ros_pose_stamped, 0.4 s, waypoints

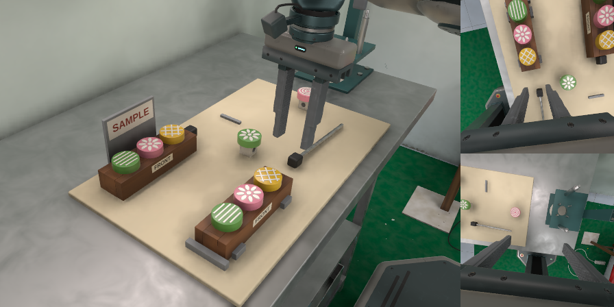R 437 71 244, 0 0 -100, 0 -100 0, 128. L 409 408 90, 0 4 -100, 100 -5 0, 42. Base. Camera 158 953 464, 46 -67 -58, -81 -59 4
right_pose: {position: {x: 0.4367, y: 0.0710, z: 0.2441}, orientation: {x: 1.000, y: 0.000, z: -0.001, w: 0.001}}
right_gripper: {position: 0.1280}
left_pose: {position: {x: 0.4094, y: 0.4076, z: 0.0903}, orientation: {x: -0.725, y: -0.689, z: -0.015, w: 0.016}}
left_gripper: {position: 0.0424}
base: {forward: 0.0000, left: 0.0000, turn_left: 0.000}

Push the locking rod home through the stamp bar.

right_pose: {position: {x: 0.4365, y: 0.0716, z: 0.2443}, orientation: {x: 1.000, y: 0.000, z: -0.001, w: 0.001}}
left_pose: {position: {x: 0.4111, y: 0.3811, z: 0.0779}, orientation: {x: -0.730, y: -0.683, z: -0.014, w: 0.012}}
left_gripper: {position: 0.0394}
